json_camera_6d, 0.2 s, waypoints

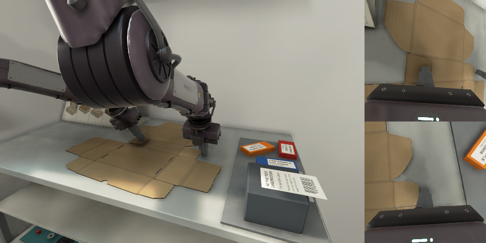R 75 104 689, 16 76 63, 90 14 -40, 0. L -162 60 791, 47 74 47, 84 -22 -49, 0. Base. Camera 1123, 0 -94 -33
{"right": {"position": [0.075, 0.104, 0.689], "rotation": [0.393, -0.633, 0.667, 0.905, 0.138, -0.402], "gripper": 0.000}, "left": {"position": [-0.162, 0.060, 0.791], "rotation": [0.262, -0.631, 0.730, 0.841, -0.222, -0.494], "gripper": 0.000}, "base": [0.000, 0.000, 0.000]}

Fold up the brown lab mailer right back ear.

{"right": {"position": [0.066, 0.105, 0.695], "rotation": [0.393, -0.632, 0.668, 0.905, 0.137, -0.403], "gripper": 0.001}, "left": {"position": [-0.163, 0.068, 0.793], "rotation": [0.263, -0.628, 0.732, 0.843, -0.219, -0.491], "gripper": 0.000}, "base": [0.000, 0.000, 0.000]}
